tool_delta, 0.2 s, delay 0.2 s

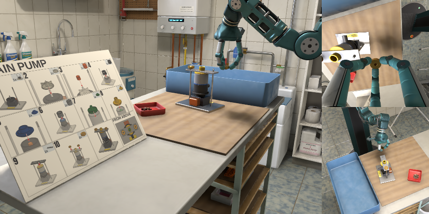R 247 176 1146, 0 100 0, 26 0 -97, 23, tips 0 -19 152, 18 10 152, -17 10 152. Base. Camera 371, 1 29 96, 100 -2 0

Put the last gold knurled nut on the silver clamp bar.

R490474474499500466486t500510496i487492494m514492493 B500500500
